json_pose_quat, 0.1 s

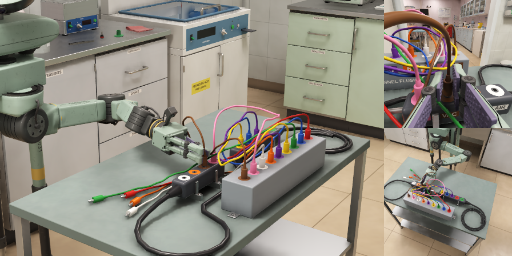R 783 125 948, 98 -15 -12, -15 -99 1, 14. Base. Camera 1684 -1161 1576, -55 76 -33, 81 59 1
{"arm": {"position": [0.783, 0.125, 0.948], "rotation": [0.051, 0.746, -0.053, 0.661], "gripper": 0.014}, "base": [0.000, 0.000, 0.000]}

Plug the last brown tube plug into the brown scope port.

{"arm": {"position": [0.786, 0.126, 0.927], "rotation": [0.053, 0.763, -0.052, 0.642], "gripper": 0.000}}
